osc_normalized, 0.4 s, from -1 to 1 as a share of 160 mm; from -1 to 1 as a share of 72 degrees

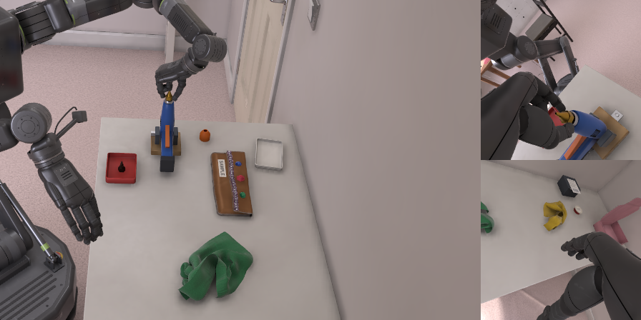R 604 -121 301, 0 0 -100, 100 0 0, 96, tips 15 -12 123, 21 106 124, 4 106 125, -13 107 122, -28 104 102. L 341 431 194, 0 0 -100, 89 45 0, 10, tips 16 -31 125, 15 -65 125, 7 -46 63, -11 -43 56, -22 -42 51. Base. Camera 1341 -701 1316, -40 63 -66, 77 63 13

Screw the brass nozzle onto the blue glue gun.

[-0.002, 0.003, 0.001, 0.000, 0.000, 0.000, -1.00, 0.000, 0.000, 0.000, 0.000, 0.000, 0.000, 0.000, 0.000, 0.000, 0.000, 0.000, 0.000, 0.000, 0.000, 0.000, 0.000, 0.000, 0.000, 0.001, 0.001, 0.661, 0.71, -0.002, 0.024, 0.000, 0.000, -0.008, 0.000, 0.000, 0.007, 0.022, 0.001, 0.008, 0.011, 0.000, 0.000, 0.000, 0.000, 0.000, 0.000]
